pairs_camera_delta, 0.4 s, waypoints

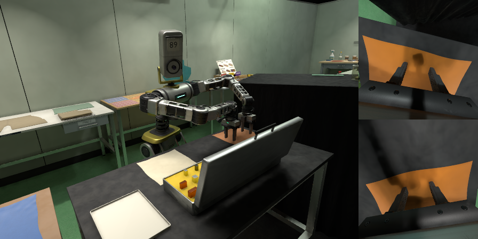R 326 115 1345, 6 95 31, -59 -22 78, 55. L 458 78 1434, 6 95 31, 59 22 -78, 55. Base. Camera 557, -6 -95 -31

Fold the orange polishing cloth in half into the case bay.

R: position x=+0 y=+2 z=+1 grip=-10 | L: position x=+0 y=+2 z=+1 rotation rx=-0.1 ry=+0.0 rz=+0.0 grip=-11 | base forward=+0 left=+0 turn_left=+0.0
